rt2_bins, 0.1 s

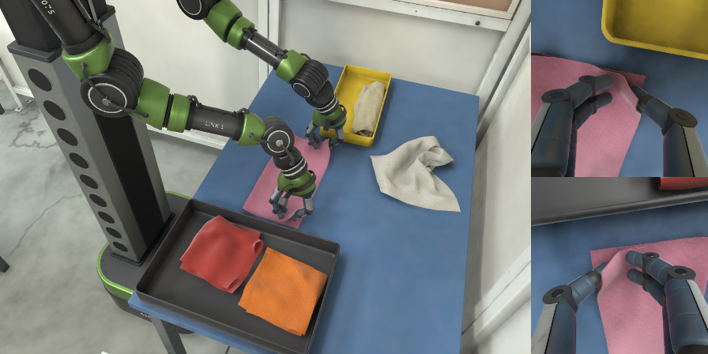R 503 -83 25, -9 -10 -99, -100 2 9, 14, tips 0 -16 145, 12 15 147, -12 16 147. L 507 188 25, -10 8 -99, 99 10 -9, 15, tips 0 17 145, 12 -16 146, -12 -15 147. Base. Camera 687 -691 892, -25 61 -75, 93 38 0

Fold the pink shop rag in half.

0 128 128 128 130 118 129 225 128 128 128 128 128 128 128 128 128 128 128 128 128 119 128 224 128 128 128 128 128 128 128 128 128 128 128 128
